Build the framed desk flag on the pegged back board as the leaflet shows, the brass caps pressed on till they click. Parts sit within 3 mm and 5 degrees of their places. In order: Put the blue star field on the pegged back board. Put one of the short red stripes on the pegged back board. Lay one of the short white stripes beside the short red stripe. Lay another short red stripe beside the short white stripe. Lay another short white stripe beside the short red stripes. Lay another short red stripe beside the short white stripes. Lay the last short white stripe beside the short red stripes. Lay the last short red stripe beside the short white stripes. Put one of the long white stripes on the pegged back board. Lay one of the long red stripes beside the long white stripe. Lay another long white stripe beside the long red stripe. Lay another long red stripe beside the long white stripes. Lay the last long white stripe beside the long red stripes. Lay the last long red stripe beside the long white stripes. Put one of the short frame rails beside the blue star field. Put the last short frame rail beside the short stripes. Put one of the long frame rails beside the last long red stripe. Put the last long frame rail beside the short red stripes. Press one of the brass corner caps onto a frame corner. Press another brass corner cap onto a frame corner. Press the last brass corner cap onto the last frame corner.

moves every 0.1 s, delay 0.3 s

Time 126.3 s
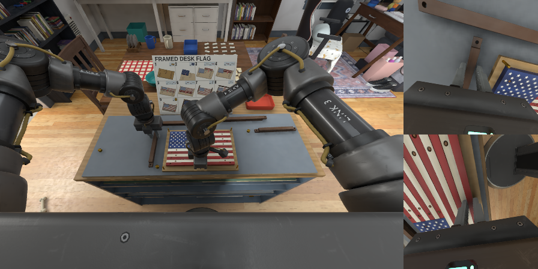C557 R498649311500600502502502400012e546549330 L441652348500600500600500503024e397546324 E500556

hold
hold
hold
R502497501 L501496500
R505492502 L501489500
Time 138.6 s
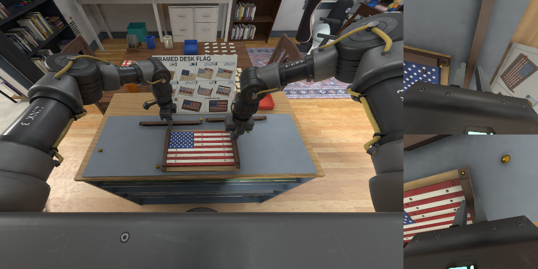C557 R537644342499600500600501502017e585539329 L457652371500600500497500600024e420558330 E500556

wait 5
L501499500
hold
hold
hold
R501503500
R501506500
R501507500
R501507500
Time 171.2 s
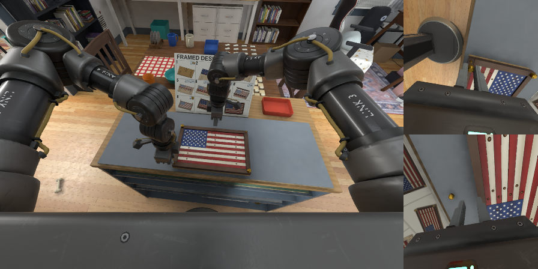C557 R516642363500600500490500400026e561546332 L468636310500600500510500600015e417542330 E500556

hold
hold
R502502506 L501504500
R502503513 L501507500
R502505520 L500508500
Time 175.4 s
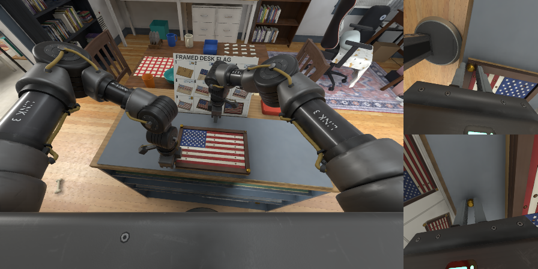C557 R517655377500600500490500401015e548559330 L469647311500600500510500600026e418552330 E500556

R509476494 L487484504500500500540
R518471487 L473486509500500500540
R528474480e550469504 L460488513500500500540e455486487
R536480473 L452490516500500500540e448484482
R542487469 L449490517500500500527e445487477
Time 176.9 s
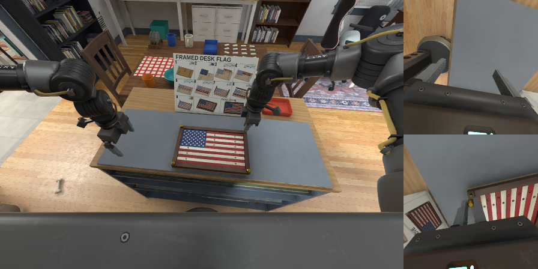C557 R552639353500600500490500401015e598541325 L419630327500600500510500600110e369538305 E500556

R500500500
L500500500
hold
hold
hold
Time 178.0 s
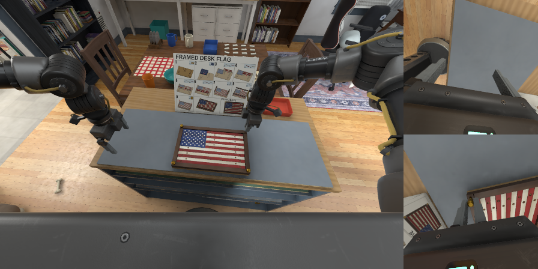C557 R553642352500600500490500400015e599542325 L415629329500600500510500600110e366536302 E500556

R500507499
R500508499
R501508500
R501506500
hold
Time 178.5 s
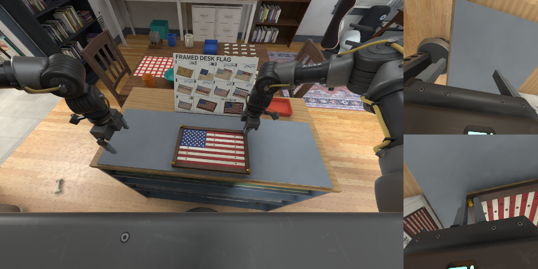C557 R553646352500600500491500400015e598545325 L415629329500600500510500600110e367536302 E500556

R501505500
R501501500
R501497500
R501496500
hold
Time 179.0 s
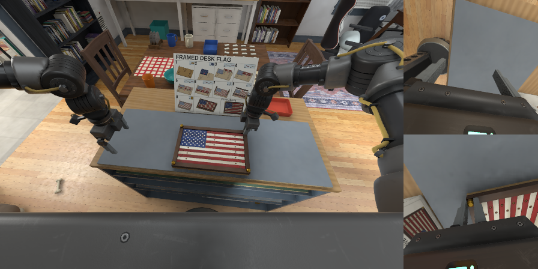C556 R553647353500600500490500400015e598546326 L415629329500600500510500600110e367536302 E500556

hold
hold
hold
R500499501e500497500
R500500500500500500511e498497501
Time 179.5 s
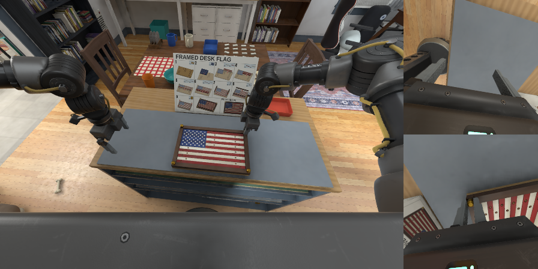C557 R553646352500600500490500400015e598546325 L415628329500600500510500600110e366536302 E500556

hold
hold
hold
R500499500
R500493500
R502486499500500500540
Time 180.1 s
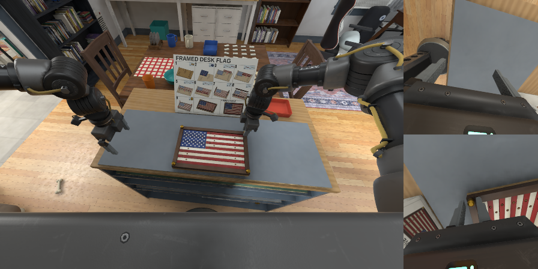C557 R553648352500600500490500400026e597547326 L415630329500600500510500600110e367537302 E500556

R509483493500500500540
R518484486500500500540
R529485479500500500540
R536486474500500500540
R539487472500500500527e539488475
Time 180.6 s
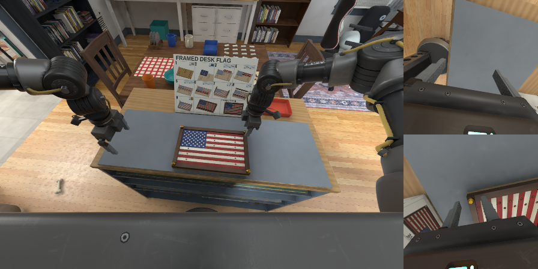C557 R554643351500600500491500400054e600544325 L415630329500600500510500600110e367536302 E500556

R538486472e537487473
R534485475
R530486478
R524489482
R518491486
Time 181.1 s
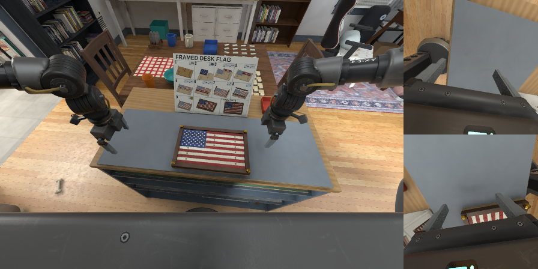C557 R571635339500600501491501400110e618536313 L414629329500600500510500600110e366536302 E500556

R513493491
R509496494
R504498497
R501499499
hold
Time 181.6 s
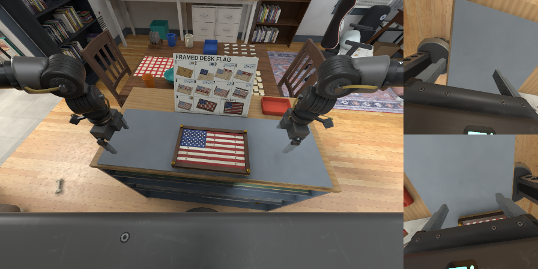C557 R583629330500600500490500400110e631534303 L415629329500600500510500600110e366536302 E500556

hold
hold
hold
hold
hold
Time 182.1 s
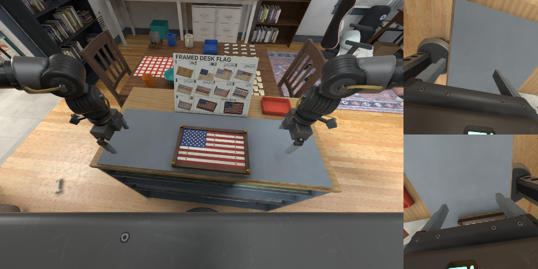C557 R584629329500600500491500400110e632533302 L415629329500600500510500600110e366536302 E500556

hold
hold
hold
hold
hold
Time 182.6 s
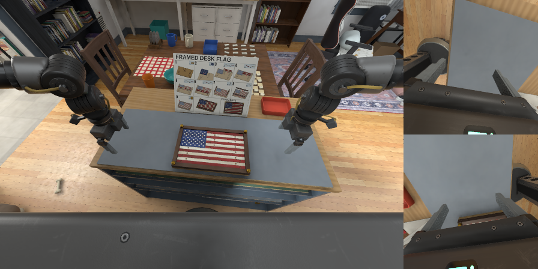C557 R584629329500600500490500400110e632533302 L415629329500600500510500600110e366536302 E500556

done
